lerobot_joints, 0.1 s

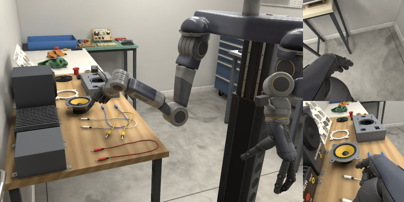R joints 2 22 19 102 -56 -95 108, 421 -491 127, 46 -45 -77, -70 -72 0, 72, tips 15 -12 123, 15 106 124, 6 44 74, -10 40 66, -21 39 60. L joints 75 86 -90 132 -119 97 -34, 376 279 163, 29 -34 -89, -13 -94 31, 96, tips 15 12 123, 21 -106 124, 4 -106 125, -13 -107 122, -28 -104 102. Torso joints 627. Base. Camera 1023 516 613, -65 -66 -38, -72 69 3
{"right_j1.pos": 1.8, "right_j2.pos": 21.6, "right_j3.pos": 19.3, "right_j4.pos": 101.5, "right_j5.pos": -56.3, "right_j6.pos": -94.9, "right_j7.pos": 107.6, "right_grip.pos": 75, "right_thumb_x.pos": 15.1, "right_thumb_y.pos": -12.3, "right_thumb_z.pos": 123.0, "right_index_x.pos": 15.4, "right_index_y.pos": 105.5, "right_index_z.pos": 123.8, "right_middle_x.pos": 5.7, "right_middle_y.pos": 43.6, "right_middle_z.pos": 74.1, "right_ring_x.pos": -9.7, "right_ring_y.pos": 40.4, "right_ring_z.pos": 66.3, "right_little_x.pos": -21.1, "right_little_y.pos": 39.0, "right_little_z.pos": 60.0, "left_j1.pos": 75.0, "left_j2.pos": 85.6, "left_j3.pos": -90.5, "left_j4.pos": 131.9, "left_j5.pos": -118.8, "left_j6.pos": 96.8, "left_j7.pos": -33.8, "left_grip.pos": 100, "left_thumb_x.pos": 15.0, "left_thumb_y.pos": 12.0, "left_thumb_z.pos": 123.1, "left_index_x.pos": 21.1, "left_index_y.pos": -105.7, "left_index_z.pos": 124.2, "left_middle_x.pos": 4.0, "left_middle_y.pos": -106.2, "left_middle_z.pos": 125.3, "left_ring_x.pos": -12.6, "left_ring_y.pos": -106.9, "left_ring_z.pos": 121.6, "left_little_x.pos": -28.2, "left_little_y.pos": -104.4, "left_little_z.pos": 102.2, "t1.pos": 627.2, "forward.pos": 0.0, "left.pos": 0.0, "turn_left.pos": 0.0}

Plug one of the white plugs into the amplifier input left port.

{"right_j1.pos": 1.2, "right_j2.pos": 18.5, "right_j3.pos": 19.7, "right_j4.pos": 100.0, "right_j5.pos": -55.2, "right_j6.pos": -92.6, "right_j7.pos": 111.6, "right_grip.pos": 60, "right_thumb_x.pos": 15.1, "right_thumb_y.pos": -0.3, "right_thumb_z.pos": 124.0, "right_index_x.pos": 15.4, "right_index_y.pos": 94.5, "right_index_z.pos": 124.8, "right_middle_x.pos": 5.7, "right_middle_y.pos": 43.5, "right_middle_z.pos": 74.0, "right_ring_x.pos": -9.8, "right_ring_y.pos": 40.6, "right_ring_z.pos": 66.2, "right_little_x.pos": -20.6, "right_little_y.pos": 39.0, "right_little_z.pos": 60.1, "left_j1.pos": 75.0, "left_j2.pos": 85.6, "left_j3.pos": -90.5, "left_j4.pos": 132.0, "left_j5.pos": -118.8, "left_j6.pos": 96.8, "left_j7.pos": -33.8, "left_grip.pos": 100, "left_thumb_x.pos": 15.0, "left_thumb_y.pos": 12.0, "left_thumb_z.pos": 123.1, "left_index_x.pos": 21.1, "left_index_y.pos": -105.7, "left_index_z.pos": 124.2, "left_middle_x.pos": 4.0, "left_middle_y.pos": -106.2, "left_middle_z.pos": 125.3, "left_ring_x.pos": -12.6, "left_ring_y.pos": -106.9, "left_ring_z.pos": 121.6, "left_little_x.pos": -28.2, "left_little_y.pos": -104.4, "left_little_z.pos": 102.2, "t1.pos": 627.2, "forward.pos": 0.0, "left.pos": 0.0, "turn_left.pos": 0.0}
